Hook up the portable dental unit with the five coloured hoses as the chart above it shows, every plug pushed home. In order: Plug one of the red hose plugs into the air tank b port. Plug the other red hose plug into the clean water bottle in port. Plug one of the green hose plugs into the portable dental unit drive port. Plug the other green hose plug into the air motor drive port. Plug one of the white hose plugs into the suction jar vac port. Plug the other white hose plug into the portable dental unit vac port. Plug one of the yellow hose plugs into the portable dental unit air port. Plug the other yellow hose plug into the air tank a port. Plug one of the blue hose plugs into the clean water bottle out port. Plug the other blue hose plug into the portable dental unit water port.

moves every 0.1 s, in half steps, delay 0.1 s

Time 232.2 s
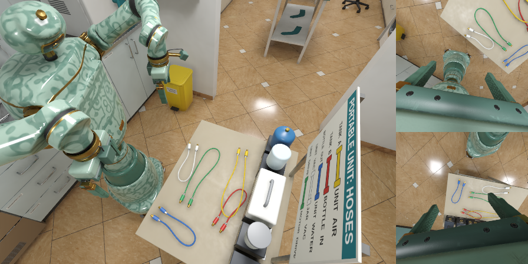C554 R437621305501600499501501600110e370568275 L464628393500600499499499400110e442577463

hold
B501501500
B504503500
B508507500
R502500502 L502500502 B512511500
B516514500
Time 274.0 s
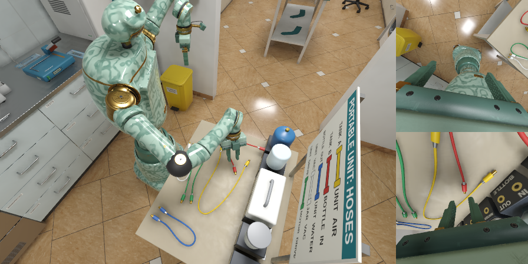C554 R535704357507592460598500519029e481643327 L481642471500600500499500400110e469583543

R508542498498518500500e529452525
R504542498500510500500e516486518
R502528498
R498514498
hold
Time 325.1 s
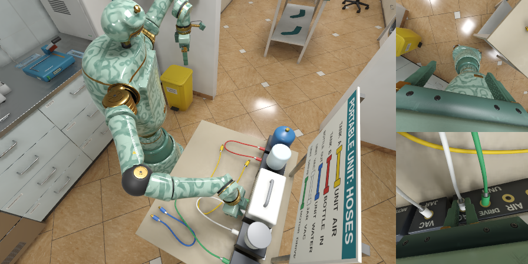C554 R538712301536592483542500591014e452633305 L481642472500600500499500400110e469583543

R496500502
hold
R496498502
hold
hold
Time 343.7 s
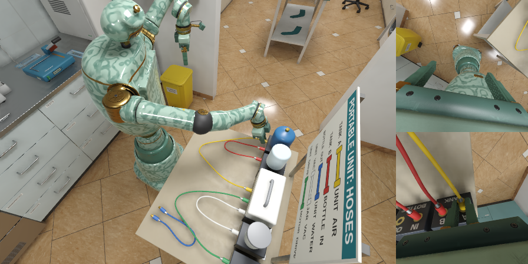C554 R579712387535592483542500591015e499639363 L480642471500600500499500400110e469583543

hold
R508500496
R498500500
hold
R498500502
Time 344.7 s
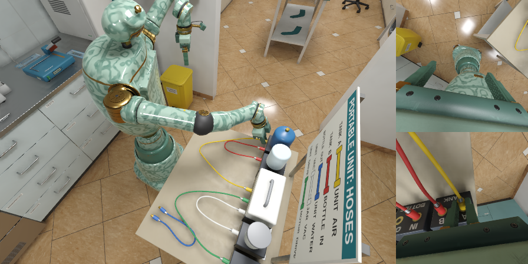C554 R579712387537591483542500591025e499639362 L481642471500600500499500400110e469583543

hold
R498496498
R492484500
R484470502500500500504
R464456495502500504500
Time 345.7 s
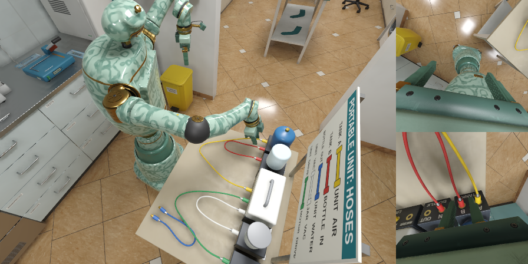C554 R563702380530595486543499590029e493627344 L481642471500600500499500400110e469583543

R406500424511502522500
R406500424511502522500
R404500425511502522500
R404500425509502522500
R406500426509500522500
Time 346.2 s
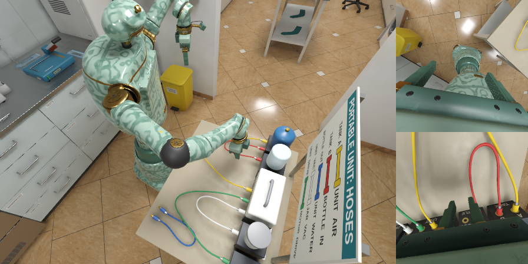C554 R537702358511599496544499590029e473626318 L481642471500600500499500400110e469583543

R406500426511500522500
R406502424511502522500
R406502424511502522500
R406500424511500522500
R406500424511500522500
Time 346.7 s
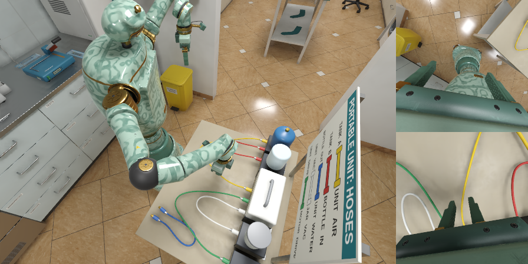C554 R513702339493600505545499589029e451628305 L481642471500600500499500400110e469583543

R406500424509502522500
R408500426509502522500
R408500426511500522500
R406502424511500522500
R406502422511502522500
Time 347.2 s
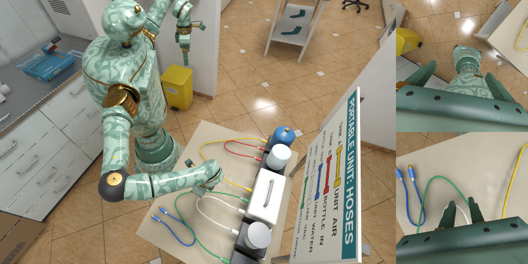C554 R489702320475596514546499589029e431631300 L481642471500600500499500400110e469583543

R406500424511502522500
R406500424509500522500
R408502424509500520500e452512503
R410508428509500520500e460512503
R416518438508502518500e472512503
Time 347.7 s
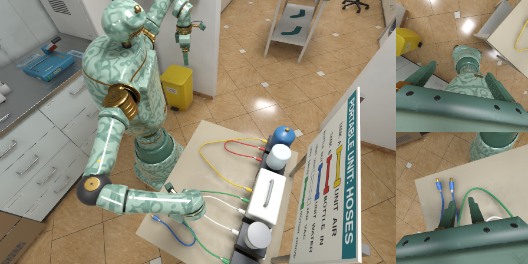C554 R467703302461589522547499588029e420633299 L481642471500600500499500400110e469583543

R435532458506500514500
R455542477502500508500
R476538493
R488528500
R494514502
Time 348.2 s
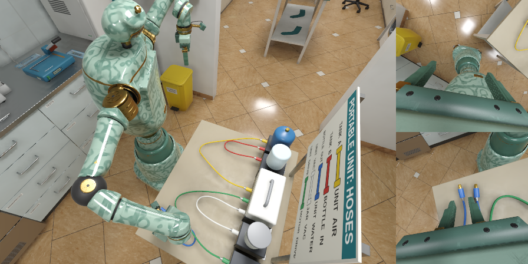C554 R453710293452584526548500588029e416635300 L481642471500600500499500400110e469583543

R498504500500500500500
hold
R500500500
hold
R496502502502500504500
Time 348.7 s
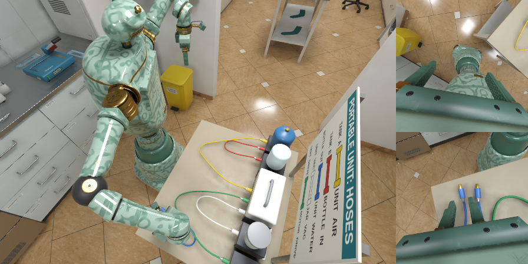C554 R452712293452584526548500588029e416635300 L481642471500600500499500400110e469583543

R494506504504500508500
R488512506506500512500
R484516508508498516500
R480520511511498520500
R478524513511500520500
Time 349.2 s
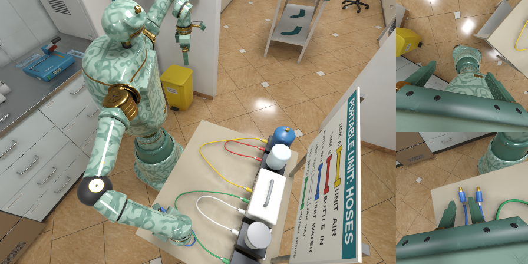C554 R449715295444577530547500588029e424634299 L481642471500600500499500400110e469583543

R476528515508500514500
R474526515
R480520511500500502500
R488512506
hold
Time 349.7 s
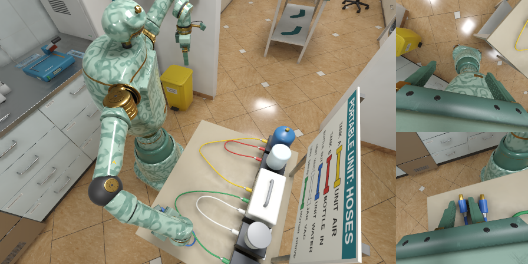C554 R444722298437570534547500588029e428635300 L481642471500600500499500400110e469583543

R500502500
R506502496
R512502494
R514502492
R514502494
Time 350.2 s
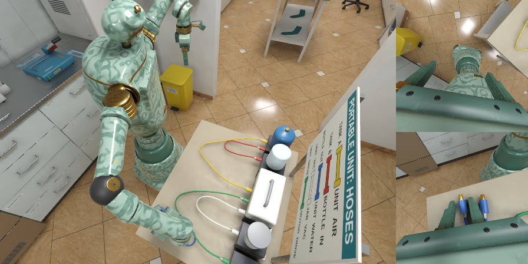C554 R444722297436569534547501588028e430635300 L481642472500600500499500400110e469583543

hold
R508502496
R504502496500498496471
hold
hold
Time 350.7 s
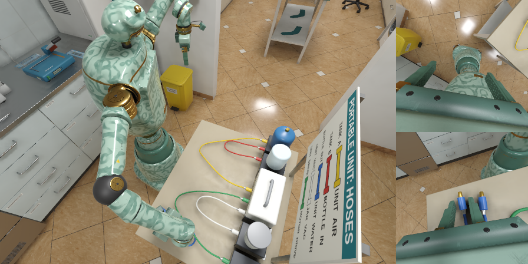C554 R446722297437569534547500588015e431635300 L481642471500600500499500400110e469583543

hold
hold
hold
R502486500498500496500
R504466498496500492500
R502434498494500488500
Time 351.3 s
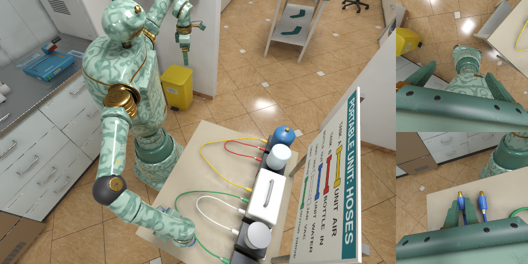C554 R446720297438571533547500588015e426635300 L481642471500600500499500400110e469583543

R502410502494498486500
R506390504492492482500
R514386508492480482500
R528406515494462486500e484470500 Le500500500
R539436525498444492500e524468497
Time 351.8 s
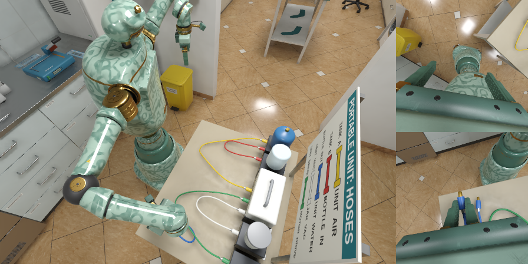C554 R448698297448582524541500591014e409633301 L481642471500600500499500400110e469583543

R547464533500434498500
R547480533500434500500
R545488531500434500500
R545490531500434500500
R545490533500434500500
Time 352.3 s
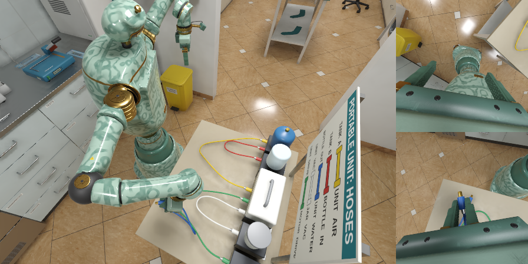C554 R461688305446584490481500598015e421630299 L481642471500600500499500400110e469583543

R545490533500434500500
R545490531500434500500
R545490531500434500500
R547490531500434498500
R547490531500434498500
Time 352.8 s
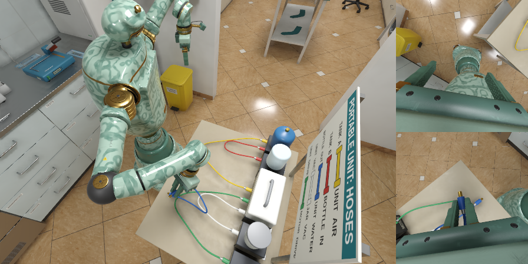C554 R473686313461583461429500570015e432631300 L481642471500600500499500400110e469583543

R545490531500434500500
R545490531502434500500
R545490531502434500500
R547490531500434498500
R551494535500434498500
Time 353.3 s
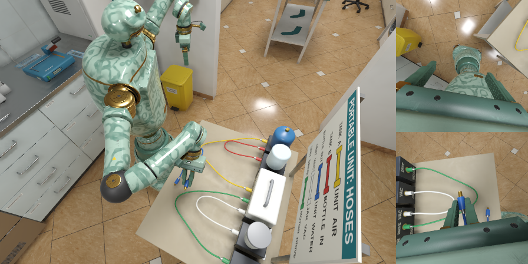C554 R486683322490584446402500518015e439633301 L481642471500600500499500400110e469583543

R559500540500434500500
R571510548502434500500
R584520558502434498500
R596532565502436498500e553536521
R606540571500436498500
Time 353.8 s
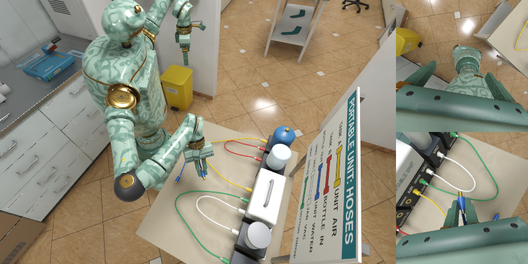C554 R504686334522584450408500460015e449640305 L481642471500600500499500400110e469583543

R610542573500438498500
R608544573502440498500
R608546569502442496500
R608550561502444496500
R599560541502456498500
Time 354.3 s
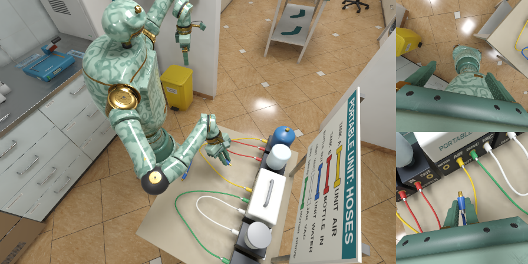C554 R529696350542584465438499422015e461651313 L481642471500600500499500400110e469583543

R587566520502470498500
R568560498502484498500
R552548485
R536530481
R524514485500500498500
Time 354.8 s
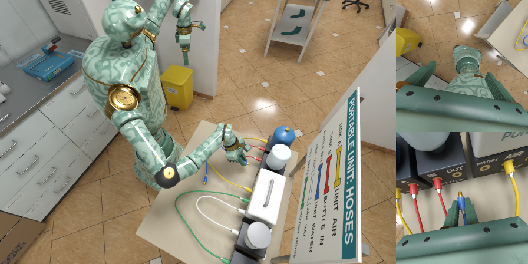C554 R550711355549584477459500409015e468659321 L481642471500600500499500400110e469583543

R512502492
hold
R500498498
hold
hold
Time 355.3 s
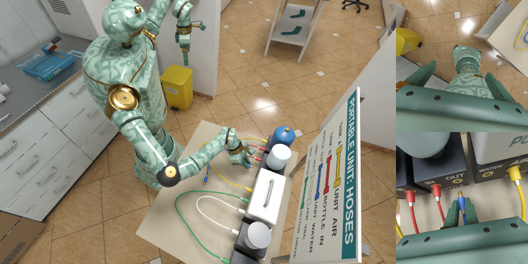C554 R553713353550584477459500409015e468660321 L481642471500600500499500400110e469583543

R506498498
R514496496
R516496494500502502500
R514496494
R514496494
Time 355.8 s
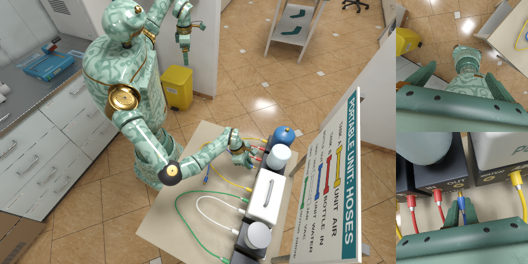C554 R556713352549584477458499409015e470659323 L481642471500600500499500400110e469583543

R514496494
R512498494
R510500496
R508500496
R508498496
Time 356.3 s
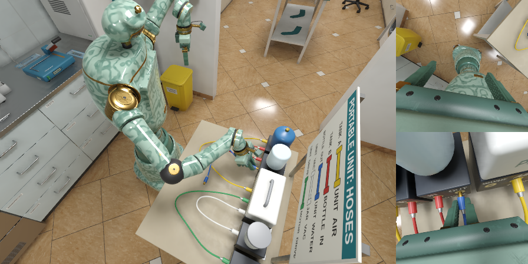C554 R559713351549584477458499409015e471659324 L481642471500600500499500400110e469583543

hold
hold
hold
R508500496
R512500494500500498500
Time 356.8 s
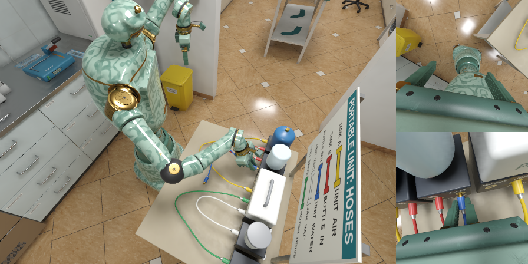C554 R560712350549584477458499409015e472659324 L481642471500600500499500400110e469583543

R518500492
R518500492
R522500489500500498500
R524500487
hold
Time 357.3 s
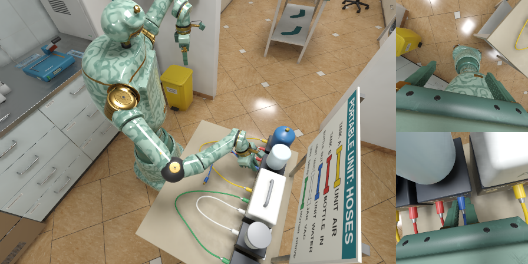C554 R562712349548585477458500409015e473659325 L480642471500600500499500400110e469583543

R514500492
R506500496
R498500500
R496500502
hold
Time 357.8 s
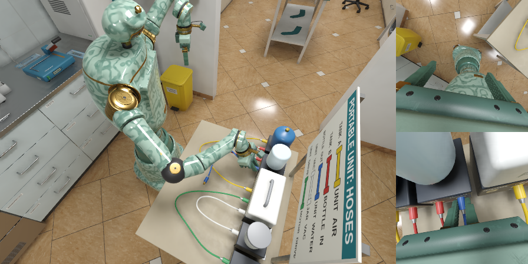C554 R562712349549584477458500409015e473659325 L481642471500600500499500400110e469583543

hold
hold
R498500502500500500510
hold
hold
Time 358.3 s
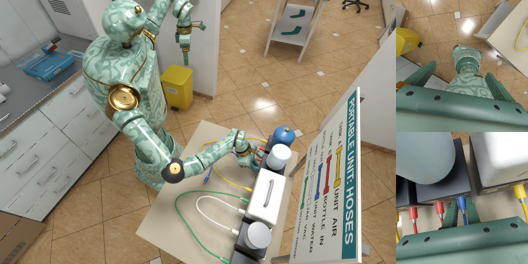C554 R561713349549584477458500409025e472659325 L481642471500600500499500400110e469583543

hold
R498496500
R490484504
R478470509500502500504
R456456509500516502500
R438450508502532504500
